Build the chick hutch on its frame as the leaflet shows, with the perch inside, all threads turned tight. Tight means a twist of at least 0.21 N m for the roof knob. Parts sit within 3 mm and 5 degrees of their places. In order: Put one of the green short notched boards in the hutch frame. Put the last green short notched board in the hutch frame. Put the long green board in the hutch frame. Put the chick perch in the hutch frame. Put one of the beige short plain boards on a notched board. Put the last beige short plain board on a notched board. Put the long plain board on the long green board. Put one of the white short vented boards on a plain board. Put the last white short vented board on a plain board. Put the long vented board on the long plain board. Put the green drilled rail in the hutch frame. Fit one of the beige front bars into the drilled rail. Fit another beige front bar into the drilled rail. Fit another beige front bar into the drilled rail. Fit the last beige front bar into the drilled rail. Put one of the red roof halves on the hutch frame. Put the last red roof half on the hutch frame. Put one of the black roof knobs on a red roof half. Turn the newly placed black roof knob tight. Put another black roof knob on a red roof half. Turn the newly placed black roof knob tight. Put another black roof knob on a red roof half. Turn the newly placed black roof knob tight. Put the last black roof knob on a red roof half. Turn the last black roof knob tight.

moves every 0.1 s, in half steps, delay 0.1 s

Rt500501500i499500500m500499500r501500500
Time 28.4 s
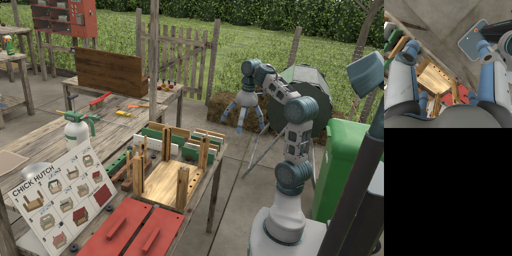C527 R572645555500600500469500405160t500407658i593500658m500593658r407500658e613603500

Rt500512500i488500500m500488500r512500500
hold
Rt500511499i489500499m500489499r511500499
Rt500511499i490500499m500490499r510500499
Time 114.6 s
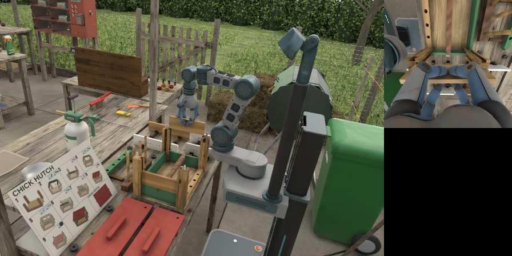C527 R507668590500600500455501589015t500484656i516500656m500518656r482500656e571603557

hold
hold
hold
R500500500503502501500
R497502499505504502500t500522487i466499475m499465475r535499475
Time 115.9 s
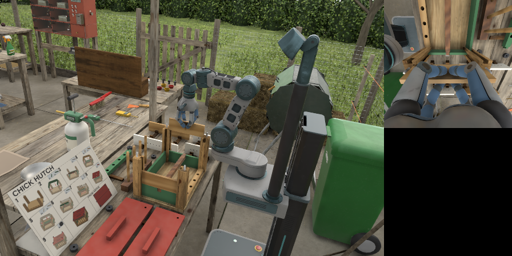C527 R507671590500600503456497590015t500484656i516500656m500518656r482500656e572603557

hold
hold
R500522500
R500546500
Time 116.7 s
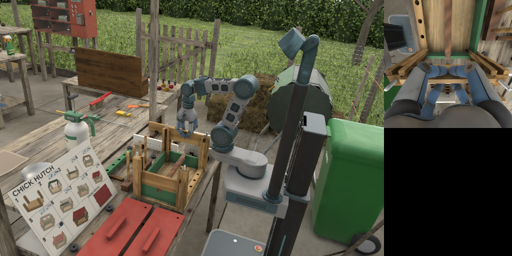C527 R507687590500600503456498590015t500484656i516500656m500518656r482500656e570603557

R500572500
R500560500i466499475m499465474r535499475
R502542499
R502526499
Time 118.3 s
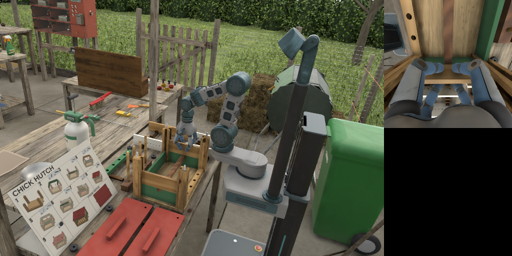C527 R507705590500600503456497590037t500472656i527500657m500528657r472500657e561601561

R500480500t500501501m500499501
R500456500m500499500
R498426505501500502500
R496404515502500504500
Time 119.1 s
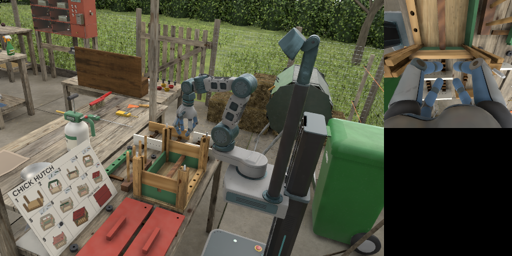C527 R504683600496600504456495590040t500470658i530500658m500529657r470500658e566602561

R467514622
R467516622504500505500
R467518622504500505500
R469516621506500504500
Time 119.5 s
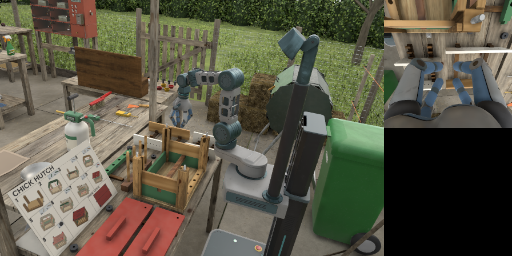C527 R497685626495600505457493590040t500471658i530500658m500529657r470500658e553601577

R469516621506500504500
R467516622506500504500
R467518622506500504500
R468518619506500504500
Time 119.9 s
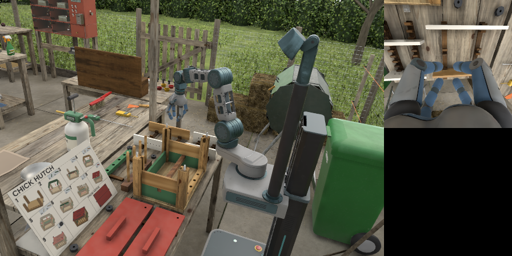C527 R490688652493599508457490590040t500471658i530500658m500529657r470500658e542606595

R469516617506500504500
R471516611506500504500
R475514588504500505500
R482510558
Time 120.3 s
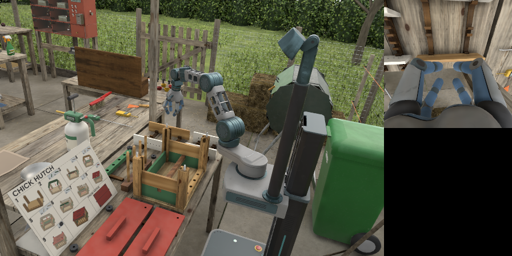C527 R483691677491599511457486589040t500471658i530500658m500529657r470500658e534620614

R491504530503500503500
hold
hold
hold
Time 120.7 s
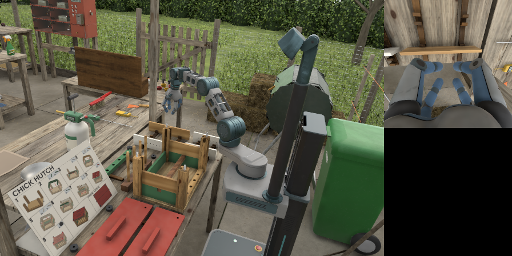C527 R481693685490599512458484589040t500471658i530500658m500529657r470500658e532626620

hold
R497518497497500497500
R495538494493500494500
R491564489487500490500
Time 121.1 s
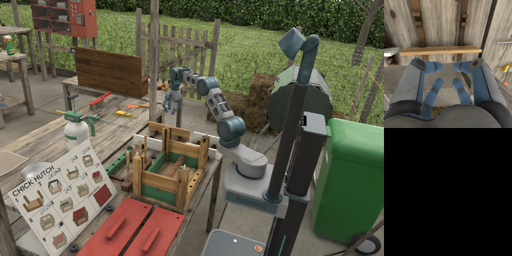C527 R481694685490599512457485589040t500471658i530500658m500529657r470500658e531627620

R490578483485500487500
R492580486486500489500
R493572490490500493500
R498564496
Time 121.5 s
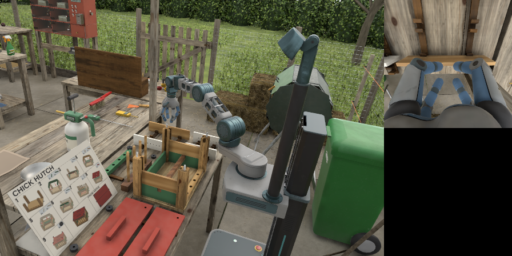C527 R479709681498600502457498590040t500471658i530500658m500529657r470500658e526639625

R499556498499500498500
R499544498
R500534500
R501518502
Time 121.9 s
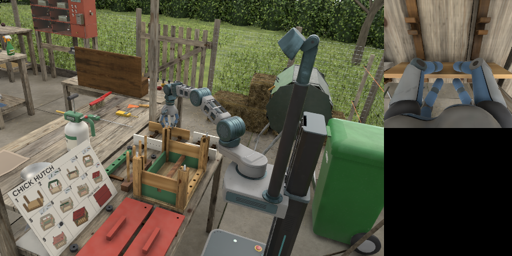C527 R479722681500600500457501590040t500471658i530500658m500529657r470500658e524645626

hold
R500498500
hold
Rt500506500i494500500m500494500r506500500
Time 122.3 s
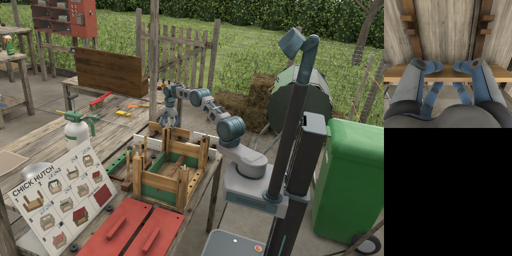C527 R479724681500600500457500590040t500471658i530500658m500529657r470500658e524646626

Rt500512500i488500500m500488500r512500500
Rt500512500i488500500m500488500r512500500
Rt500503499i496500499m500496499r504500499
Rt500509494i486500492m500486492r515500492
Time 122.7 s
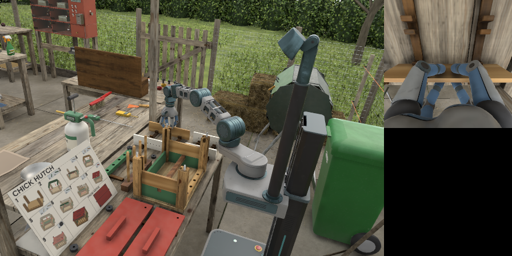C527 R479724681500600500457500590021t500480658i521500658m500521658r479500658e524645626

Rt500517489i475500484m500474484r526500483
R500496500t500521487i469500479m500469479r532500478
R499474498
R499448494501498502500m500470480
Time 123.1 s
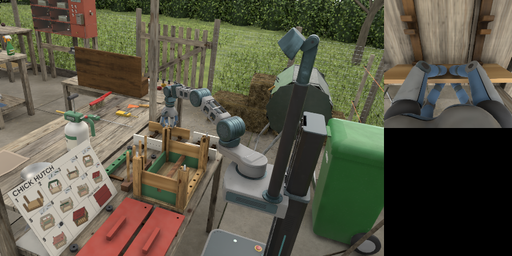C527 R479724681500600500457500590016t500483655i518500655m500518656r482500656e524645626

R498424477503488503500t500520489i470500480m500469479r531500479
R498408457503476503500t500521488i468500478m500468477r533500477
R495396443500468500500
R494390437499464498500
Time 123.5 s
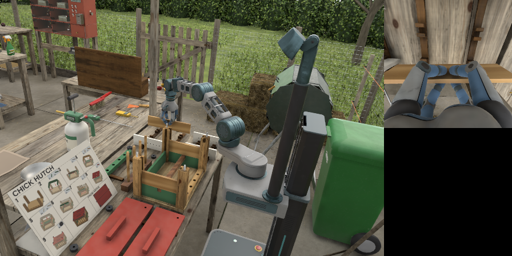C527 R478709676498600502449498586015t500483655i517500655m500517655r483500656e526633621

R493390435503464501500
R494388433506464504500
R497388434510464507500
R495390434512462508500
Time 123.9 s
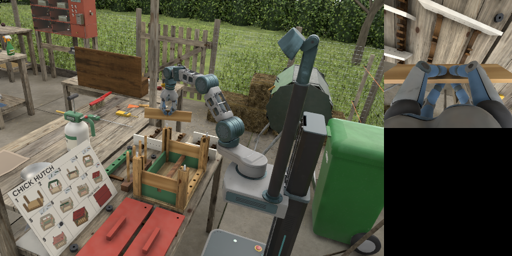C527 R477685662496600504428495569015t500483655i517500655m500517655r483500656e530618609

R494392428512462508500
R494398422510462507500
R492416409509462505500
R490436395507460501500
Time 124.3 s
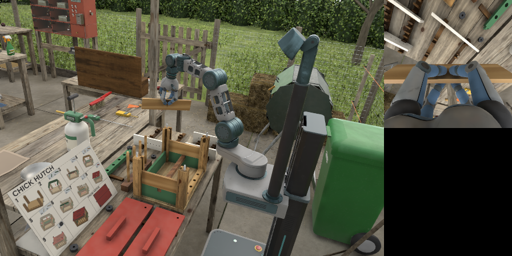C527 R476662647488599511412484545015t500483655i517500655m500517655r483500656e538607594

R487460381504460498500
R487482377500462496500
R489496376499464494500e519488450
R488498374499464494500e517492455
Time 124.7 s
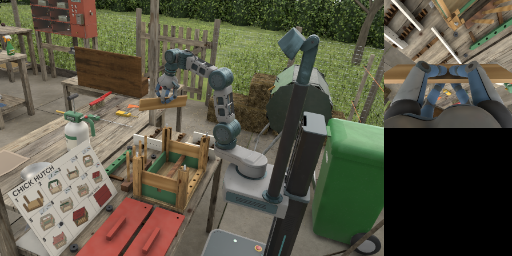C527 R473653622484598510403483517015t500483655i517500655m500517655r483500656e544602579

R488498374498464496500e514494452
R488498374498464496500e509496452
R487500372500466496500e507496457
R488506374500466496500e502498464
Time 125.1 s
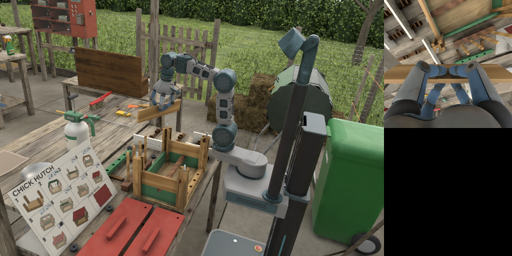C527 R471653595485599506401486490015t500483655i517500655m500517655r483500656e547601568

R489516382499466492500e491500471
R488528394496466486500e475502478
R489538422496470480500e461504491
R493544450497478477500e454508501
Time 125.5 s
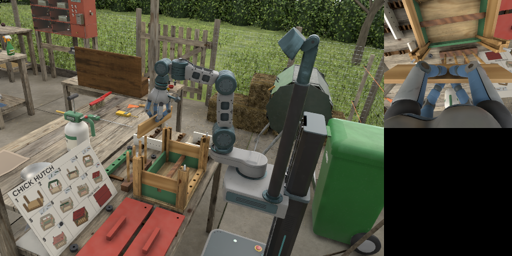C527 R468657569490600502407492465015t500483655i517500655m500517655r483500656e545601561

R496546476498488486500
R498542490
R501524497
R503508501498500501500
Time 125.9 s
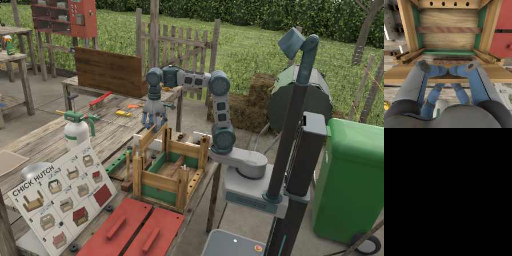C527 R467667561501600501410501455015t500483655i517500655m500517655r483500656e539602560

hold
hold
hold
hold
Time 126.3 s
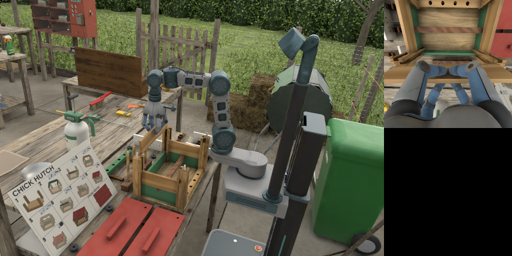C527 R468668561501600500411501455015t500483655i517500655m500517655r483500656e539602561

hold
R500500500501502502500i468499478m499467477r534499476
R501500497501504506500
R501502497501502506500
R502506499
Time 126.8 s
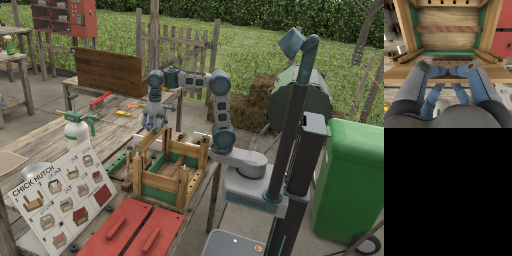C527 R467668561499600500410499457015t500483655i517500655m500517655r483500656e541601560

R500510500
R500510500
R500510500
R500510500
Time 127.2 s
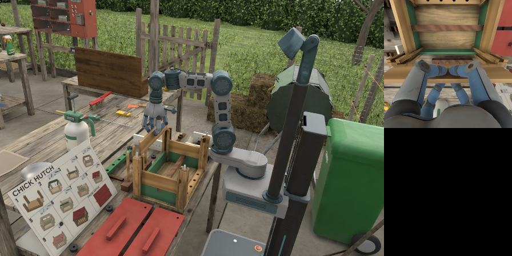C527 R468670561498600501410498457015t500483655i517500655m500517655r483500656e541601560

R500508500
R500504500
hold
Ri468499479m499467477r534499476
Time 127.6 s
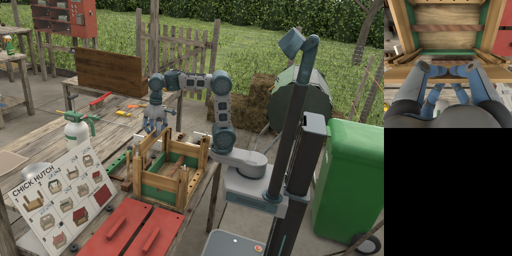C527 R467672561498600501410498457015t500483655i517500655m500517655r483500656e541601561

Rt500520489i468499479m499467477r534499476
R501508502i468499479m499467477r534499476
R501530502i468499478r534499476
R500552500t500520488i468499478m499467477r534499476
R500570500i468499478m499467477r534499476
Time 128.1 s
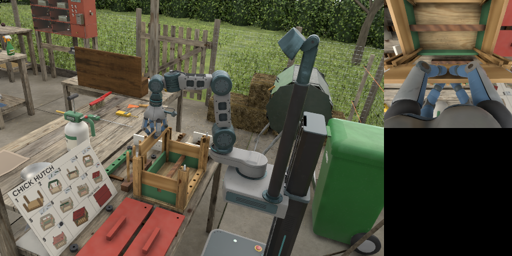C527 R468675561498600501410498457015t500483655i517500655m500517655r483500656e541601561

R502580499i468499478m499467477r534499476
R502582499i468499478r534499476
R500578500i468499478m499467477r534499476
R500568500i468499478m499467477r534499476
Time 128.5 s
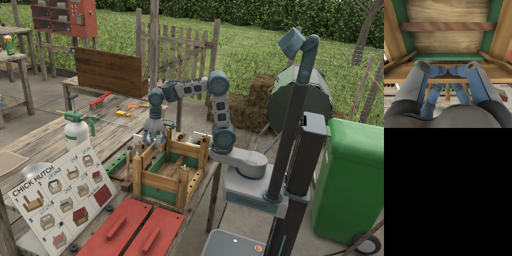C527 R468692561498600501410498457015t500483655i517500655m500517655r483500656e537602561

R500552500i468499478m499467477r534499476
R502536499i468499478m499467477r534499476
R502520499i468499478m499467477r534499476
Ri468498478m499467477r534499476
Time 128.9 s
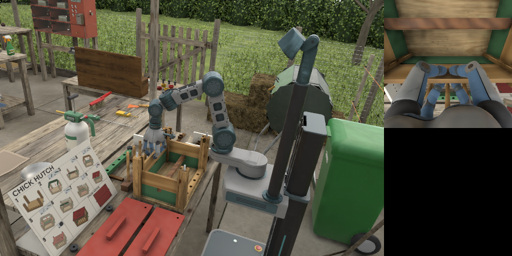C527 R468704561498600501410498457015t500483655i517500655m500517655r483500656e532604561

R500500500i468498478m499467477r534498476
Ri468498478m499467477r534498476
Ri468498478m499467477r534498476
Rt500511494i481499489m499480488r520499488
Rt500501499i498500499m500498499r502500499
Rt500498500i502500500m500502500r498500500
Rt500496500i504500500m500504500r496500500
Rt500492500i508500500m500507500r492500500
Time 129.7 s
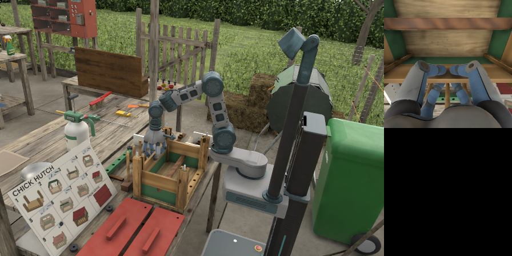C527 R468705561498600501410498457020t500481656i519500656m500520656r480500656e532604561

Rt500490501i510500501m500509501r491500501
Rt500493502m500508501r492500501
Ri504500501m500504501r496500501
R500490500
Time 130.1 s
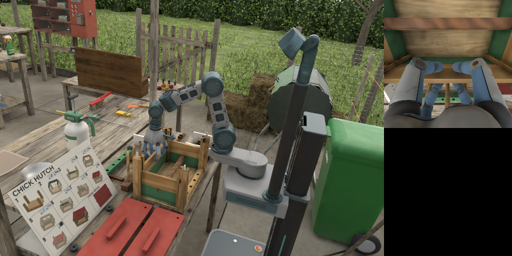C527 R468705561498600501410498457039t500471657i529500657m500529657r471500657e532604561

R500470500
R505442506
R516416517
R532408532500504500500
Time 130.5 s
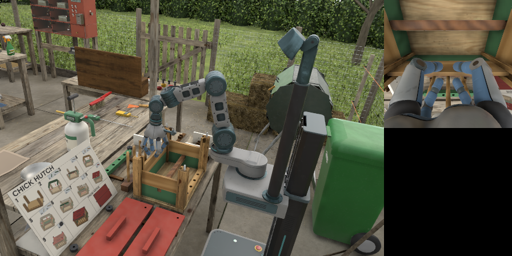C527 R468696562497600501410498457040t500470657i529500657m500529657r470500657e535603561

R550416548500512500500
R562434560499526498500
R571458571499544498500
R579480579499558498500
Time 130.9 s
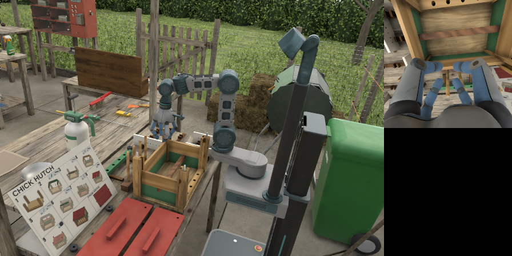C527 R479679573497600501405497470040t500471657i529500657m500529657r470500657e550600564

R583492583499564498500
R586500584498564496500
R586508584498564496500
R583514583499564498500
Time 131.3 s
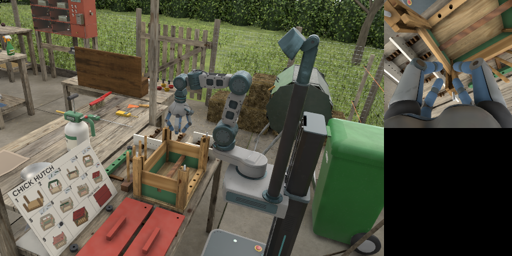C527 R498678591498600500401498517040t500471657i529500657m500529657r470500657e564601565

R583522583499564498500
R582530582499564498500
R581536578499564498500
R577540575501562497500
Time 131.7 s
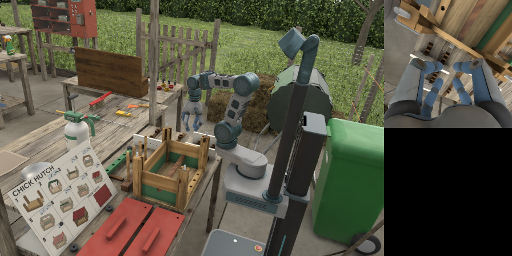C527 R516684609499600500421499561040t500471657i529500657m500529657r470500657e571602565

R572540573501558497500
R561534563501548497500
R544524544500534500500
R524514524502520499500
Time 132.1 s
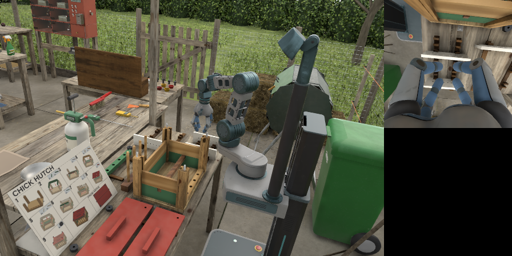C527 R530691623500600499451501587040t500471657i529500657m500529657r470500657e570601568

R510506509502508499500
hold
hold
hold
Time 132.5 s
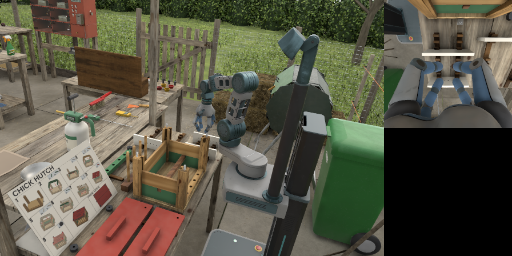C527 R533693625500600500457500590040t500471657i529500657m500529657r470500657e570601570

hold
R498518495
R496538491
R494562485
R494580481
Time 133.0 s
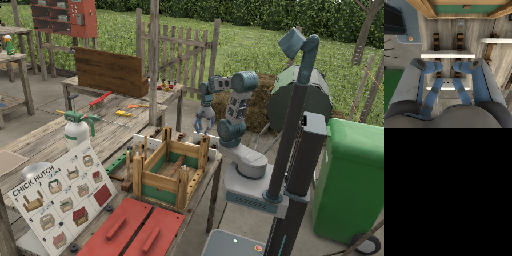C527 R532697624500600500457500590040t500471657i529500657m500529657r470500657e569601571

R495580485
R498568490
R499558494e450500520
R498550496e440502513
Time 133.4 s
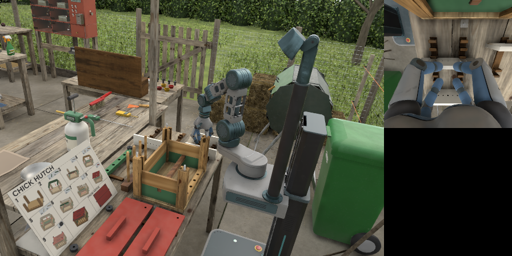C527 R531713621500600500457500590040t500471657i529500657m500529657r470500657e563600578

R498542496e455506516
R502534499e470506520
R503522501e482504514
R500510500e492502506
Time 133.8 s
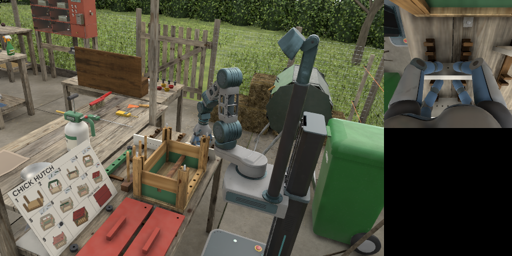C527 R531724621500600500456500590040t500471657i529500657m500529657r470500657e552601582

hold
R500498500
hold
hold
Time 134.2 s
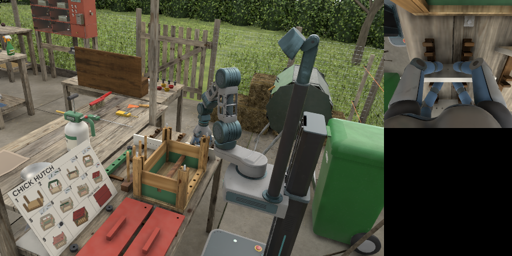C527 R531724621500600500456500590040t500471657i529500657m500529657r470500657e552602582

Rt500507500i494500500m500494500r507500500
Rt500512500i489500500m500489500r512500500
Rt500512500i489500500m500489500r512500500
Rt500505500i490500500m500493500r505500500
Rt500500499i498500500m500501500r500500499
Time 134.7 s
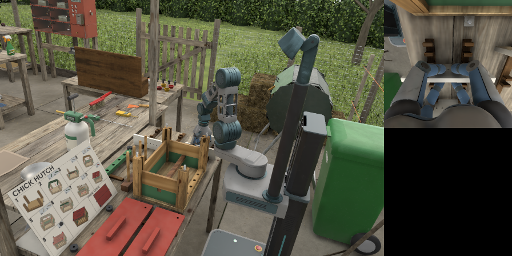C527 R531724621500600500456500590022t500480658i521500657m500521657r479500658e552601582

Rt500511494i486500492m500485492r516500491
Rt500521488i473500482m500471482r530500481
Rt500526484i465500474m500463474r538500474
R500494500t500524485i467500476
